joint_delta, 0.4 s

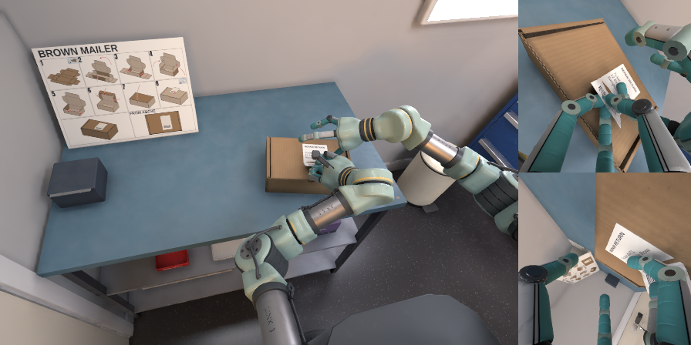R joints 72 26 -64 78 -115 59 49, 691 -26 922, 45 67 -59, -88 45 -17, 82, tips 0 -51 147, 38 24 146, -44 25 146. L joints 61 3 -63 98 59 -134 -82, 612 -22 894, 75 9 -65, 65 -26 71, 0, tips 0 9 147, 5 -3 146, -6 -2 145. Torso joints 281. Base. Camera 174 285 1544, 56 -17 -81, -23 -97 4

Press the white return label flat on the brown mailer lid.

R491498500496500492496512t500499500i517505501m500500500 L495521531521514547503505t500504500i503498501m497498500 B500500500
